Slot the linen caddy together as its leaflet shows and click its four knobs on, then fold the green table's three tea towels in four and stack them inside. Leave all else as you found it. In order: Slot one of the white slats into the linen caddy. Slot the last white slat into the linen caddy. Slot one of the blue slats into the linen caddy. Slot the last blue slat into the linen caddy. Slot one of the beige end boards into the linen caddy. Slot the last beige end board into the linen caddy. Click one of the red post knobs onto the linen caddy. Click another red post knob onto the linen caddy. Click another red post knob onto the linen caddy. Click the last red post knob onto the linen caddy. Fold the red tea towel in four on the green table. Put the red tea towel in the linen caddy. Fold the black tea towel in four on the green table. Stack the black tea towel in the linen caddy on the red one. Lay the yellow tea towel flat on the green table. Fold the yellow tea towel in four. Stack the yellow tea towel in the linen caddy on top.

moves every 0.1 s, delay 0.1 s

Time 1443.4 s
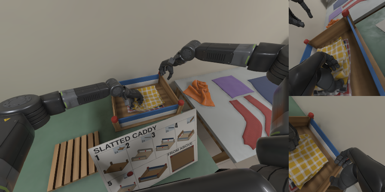C549 R530604381500600500439500579039t515520624i521574625m504574625r487575622l472577609e597538306 L485638352500600500416500446035t515478625i521428625m504429625r487428622l472426609e403572293 E490548

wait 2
Lt500495500i500505500m500505500r500505500l500505500
hold
Lt500494500i500505500m500505500r500505500l500505500
Lt500495500i500505500m500505500r500505500l500505500
Lt500495500i500505500m500505500r500505500l500505500
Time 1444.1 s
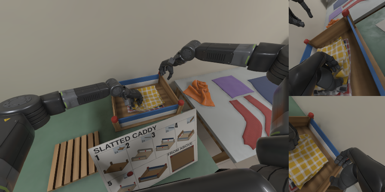C549 R531604381500600500439500579039t515520624i521574625m504574625r487575622l472577609e597538306 L485638352500600500416500446024t515472625i521434625m504434625r487433622l472431609e403572293 E490548

Lt500495500i500505500m500505500r500505500l500506500
Lt500495500i500505500m500505500r500506500l501506500
Lt500495500i500505500m500505500r500506500l501506500
Lt500495500i500505500m500505500r500506500l500506500
Lt500495500i500505500m500505500r500506500l500506500
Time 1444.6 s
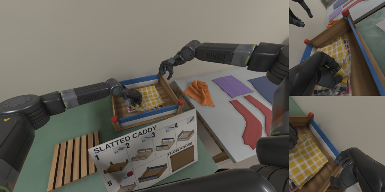C549 R530604381500600500439500579039t515520624i521574625m504574625r487575622l472577609e597538306 L485638352500600500416500446010t515466625i521441626m504441625r487441622l473439609e403572293 E490548

Lt500495500i500506500m500505500r500506500l500506500
Lt500495500i500506500m500505500r500506500l500506500
Lt500494500i500506500m500506500r500506500l500506500
Lt500492499i499507498m500506499
Lt500493499i499505499m500502499
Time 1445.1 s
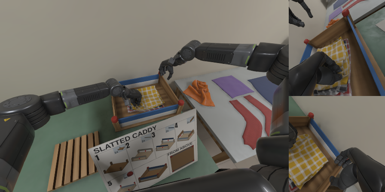C549 R530604381500600500439500579039t515520624i521574625m504574625r487575622l472577609e597538306 L485638352500600500416500446000t515462626i522447627m504448626r487451622l472449610e403572293 E490548

Lt501489497i499507498m501504498
Lt501484494i499508497m501505497
Lt501482494i499511496m501506497
hold
hold
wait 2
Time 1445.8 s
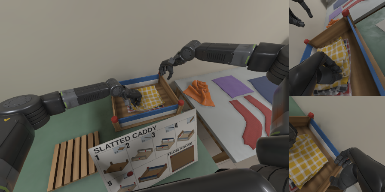C549 R530604381500600500439500579039t515520624i521574625m504574625r487575622l472577609e597538306 L485638352500600500416500446000t515462626i522448626m504448626r487453622l472451610e403572293 E490548

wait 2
L498498498500501499500
L496497498501503499500
L494497498501504499500
L493496497501505498500
L491496496501506497500
L490497496502507497500
